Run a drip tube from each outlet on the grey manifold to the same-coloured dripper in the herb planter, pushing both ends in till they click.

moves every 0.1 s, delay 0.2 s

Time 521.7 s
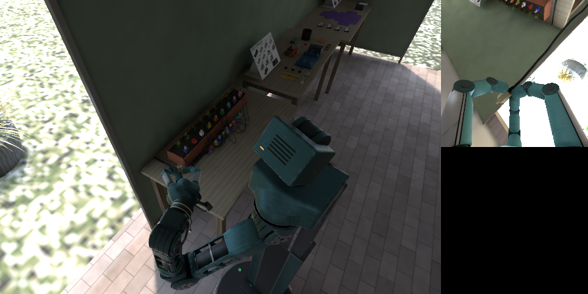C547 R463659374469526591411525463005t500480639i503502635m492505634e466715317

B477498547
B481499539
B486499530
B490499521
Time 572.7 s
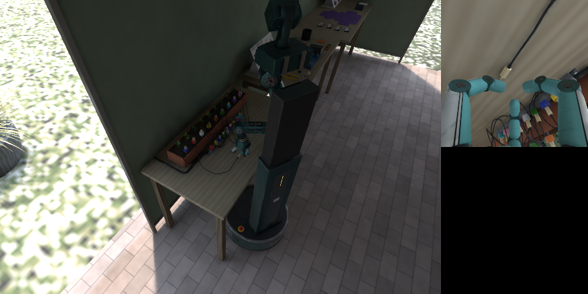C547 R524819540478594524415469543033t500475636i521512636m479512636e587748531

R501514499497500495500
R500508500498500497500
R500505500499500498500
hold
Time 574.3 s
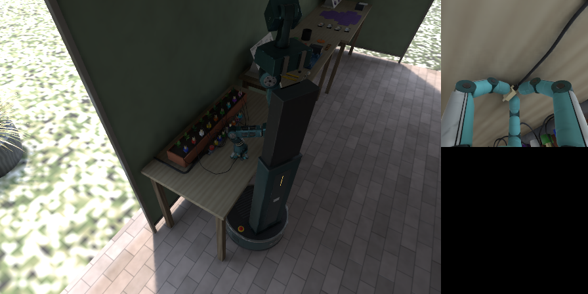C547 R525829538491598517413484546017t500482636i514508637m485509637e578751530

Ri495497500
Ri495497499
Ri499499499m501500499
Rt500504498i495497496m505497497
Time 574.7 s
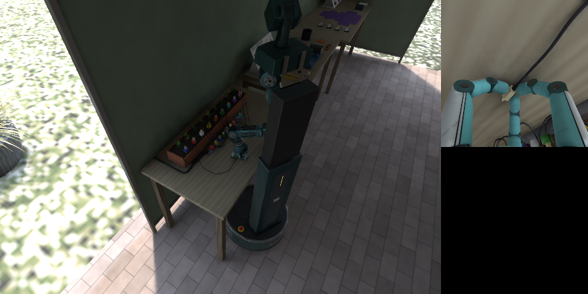C547 R525829538491598517413484546015t500480636i510506637m486508637e578751530

R500499500t500505498
R500497500501500501500
R500491500502500503500m504498498
R500486500503500506500t500505498i496498497
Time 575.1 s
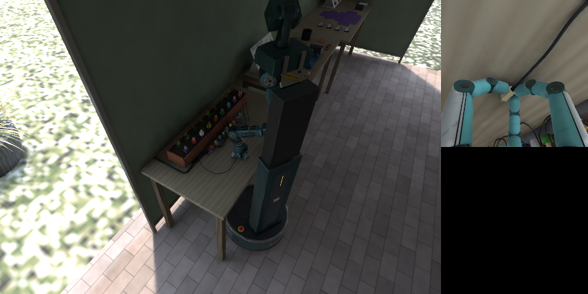C547 R525829538491598518413484546011t500481636i508504636m488507635e578751530

R500481500503500508500t500506497i495497496m505497497
R501477500504500508500i494497496
R500480500504500507500t500507496m506497496
Rt500508496i494496496
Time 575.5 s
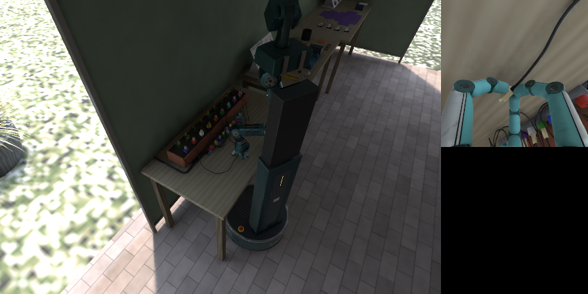C547 R524822538482596522415474545010t500481637i507504635m489506635e583750531

Ri493496495m506496496
R499500500t500509495i493496494m507496495
hold
R497495498499500504500t500510494i492495492m508495493
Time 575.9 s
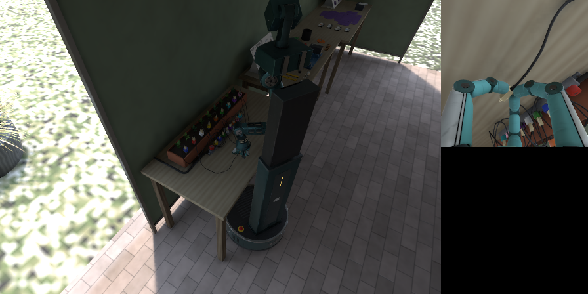C547 R524818538478594524416469544009t500481637i506504635m490506635e587748533

R491486493497501510500
R483474488494501517500t500511494i490494492m509495493
R476462483493502523500t500512493i490494492m509495492
R472455482492502527500
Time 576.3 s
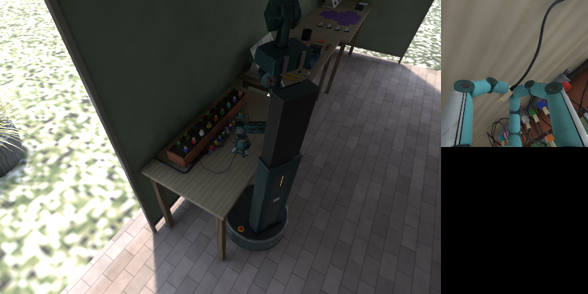C547 R521814536470593522419463546008t500480637i506503635m491505635e589747533

R470454481491502528500t500513492i490494490m510494491
R469456483491501527500i489493490m511494491
R470458485491501526500t500514491i488493489m511493490
R474464489492501522500
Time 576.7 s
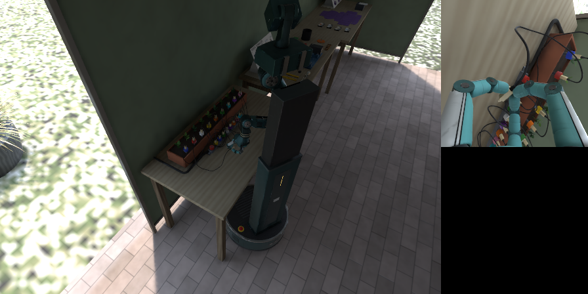C547 R508795528438577514439441554008t500480637i505503635m491505635e599743536

R481471493494501517500t500515491i487492488m512493489
R489481497496500511500t500515490i487492487m513492488
Rt500516490m513492488
R499498500i486491485m514492487
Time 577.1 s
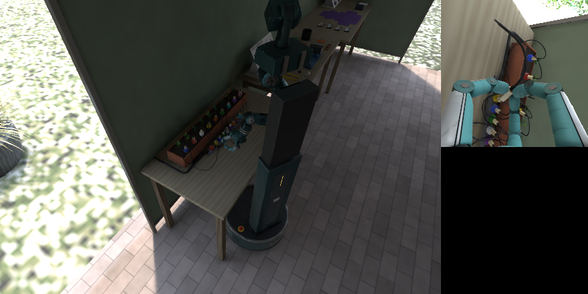C547 R498781524418557508459432561007t500480637i505503635m491505635e603740537

Rt500517489m514491487
R500500500500500501500i485491484m515491486
hold
R500501500500500500500t500518488i484490483m516490485
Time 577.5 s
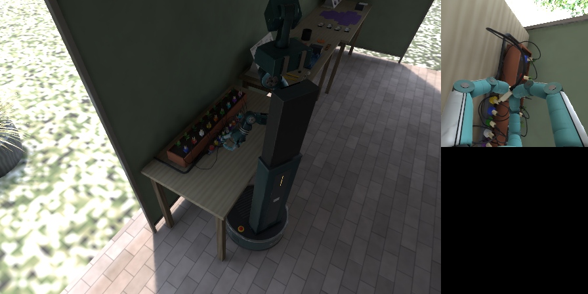C547 R497779524417555507460432561007t500481637i505503635m491505635e604739535

hold
hold
R500502500
R500509500e500509500
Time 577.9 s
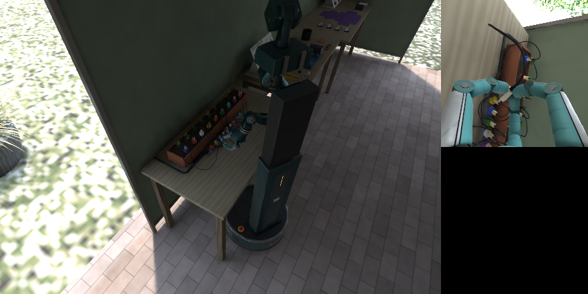C547 R497780524417555507460432561007t500481637i505503635m491505635e604739536

R500518500e500518500
R500524500e500523500
R500525500e500522500
R500524500e500522500
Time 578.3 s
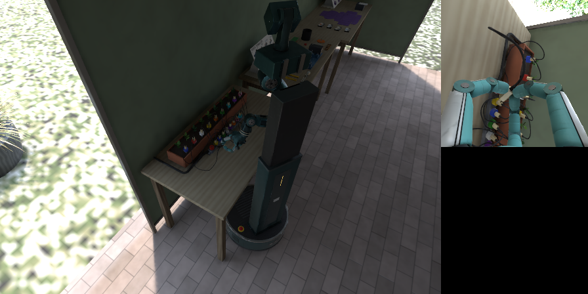C547 R497785524417555507460432561007t500481637i505503635m491505635e604743536

R500523500e500522500
R500519500e500522500
R500512500e500519500
Ri484490483m516490485
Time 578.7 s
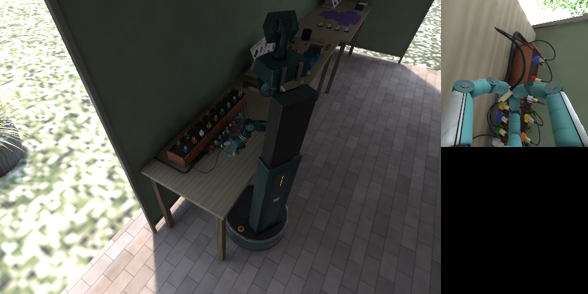C547 R497795524417555507460432561007t500481637i505503635m491505635e604752536

Ri484489483m516489485
R500500500i484489483m516489485
Ri484490483m515490485
Ri485490483m515490485
